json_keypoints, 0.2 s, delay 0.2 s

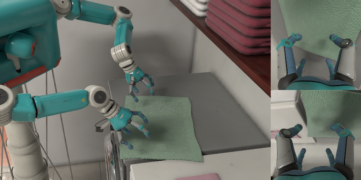R 573 108 940, 50 41 -77, -3 89 45, 94, tips 0 -53 123, 54 0 123, 0 54 123, -54 0 123. L 418 381 922, 38 26 -89, -13 -94 -33, 94, tips 0 54 123, 54 0 123, 0 -54 123, -54 0 123. Camera 1036 -570 1619, -49 70 -52, 82 58 0
{"right": {"points": [512.9, 59.3, 1032.3, 574.5, 57.4, 914.7, 570.7, 158.9, 966.1], "thumb": [0.0, -53.4, 123.2], "index": [53.8, 0.0, 123.3], "middle": [0.0, 53.8, 123.3], "ring": [-53.8, 0.0, 123.3]}, "left": {"points": [372.7, 350.2, 1028.5, 410.6, 327.5, 903.2, 425.9, 434.4, 940.5], "thumb": [0.0, 53.6, 123.2], "index": [54.0, 0.0, 122.8], "middle": [0.0, -53.9, 122.8], "ring": [-54.0, 0.0, 123.1]}}

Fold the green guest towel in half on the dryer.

{"right": {"points": [514.8, 81.7, 1021.2, 580.7, 82.2, 905.9, 576.5, 182.3, 960.1], "thumb": [0.0, -52.7, 123.0], "index": [53.2, 0.0, 122.8], "middle": [0.0, 53.2, 122.8], "ring": [-53.2, 0.0, 122.8]}, "left": {"points": [362.2, 366.1, 1027.0, 400.5, 343.8, 901.7, 415.6, 450.6, 939.3], "thumb": [0.0, 54.1, 123.0], "index": [54.2, 0.0, 122.7], "middle": [0.0, -54.2, 122.7], "ring": [-54.1, 0.0, 123.0]}}
